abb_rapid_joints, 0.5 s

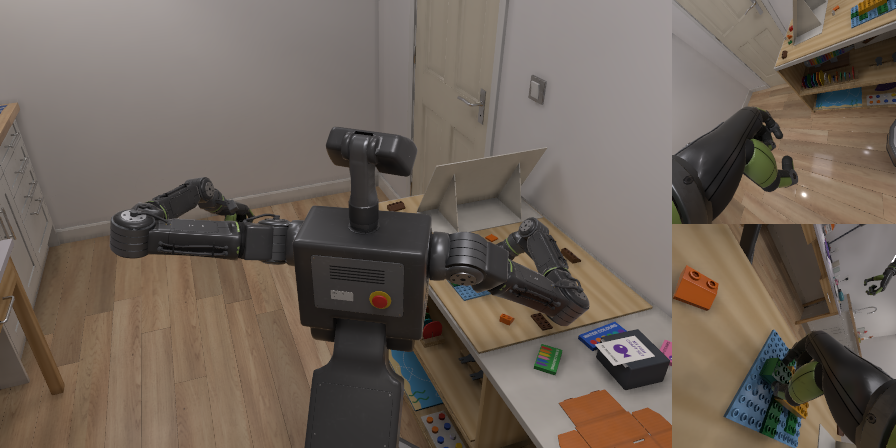R joints 26 52 -25 89 98 -87 -114, 433 -283 46, 34 21 -92, -53 85 0, 14, tips 15 26 124, 15 67 125, 6 45 63, -10 42 56, -22 42 51. L joints 62 125 -67 129 116 -45 -24, 279 423 231, 1 0 -100, -92 39 -1, 18, tips 17 -24 106, 17 -70 108, 7 -44 74, -10 -40 66, -21 -39 59. Torso joints 390. Base. Camera -1010 -209 1118, 82 22 -52, 23 -97 -5
T_ROB_R: MoveAbsJ [26.0,51.6,-24.6,89.2,98.0,-86.8,-114.4], vmax, fine, tool0;
T_ROB_R: g_MoveTo 14.5;
T_ROB_R: Set_thumb [14.8,26.5,124.2];
T_ROB_R: Set_index [14.7,67.3,125.0];
T_ROB_R: Set_middle [6.3,44.6,62.9];
T_ROB_R: Set_ring [-10.0,42.2,55.9];
T_ROB_R: Set_little [-21.9,42.1,50.7];
T_ROB_L: MoveAbsJ [62.2,124.6,-67.0,129.1,115.6,-44.6,-23.6], vmax, fine, tool0;
T_ROB_L: g_MoveTo 17.7;
T_ROB_L: Set_thumb [17.3,-24.0,106.4];
T_ROB_L: Set_index [16.9,-69.6,108.0];
T_ROB_L: Set_middle [6.6,-43.8,74.0];
T_ROB_L: Set_ring [-9.7,-40.2,65.7];
T_ROB_L: Set_little [-21.1,-39.1,59.4];
Set_torso [390.4];
Set_base [0.0,0.0,0.0];

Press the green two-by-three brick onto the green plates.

T_ROB_R: MoveAbsJ [26.2,51.2,-24.9,89.1,97.3,-86.4,-114.0], vmax, fine, tool0;
T_ROB_R: g_MoveTo 0.0;
T_ROB_R: Set_thumb [16.4,44.6,119.3];
T_ROB_R: Set_index [17.4,49.6,119.6];
T_ROB_R: Set_middle [6.3,44.6,62.8];
T_ROB_R: Set_ring [-10.5,41.7,56.6];
T_ROB_R: Set_little [-21.6,42.2,50.5];
T_ROB_L: g_MoveTo 17.9;
T_ROB_L: Set_thumb [17.6,-24.3,107.0];
T_ROB_L: Set_index [16.9,-69.8,108.1];
T_ROB_L: Set_middle [6.6,-44.0,73.7];
T_ROB_L: Set_ring [-9.7,-40.2,65.8];
T_ROB_L: Set_little [-20.8,-39.2,59.5];
Set_base [0.3,0.0,0.0];
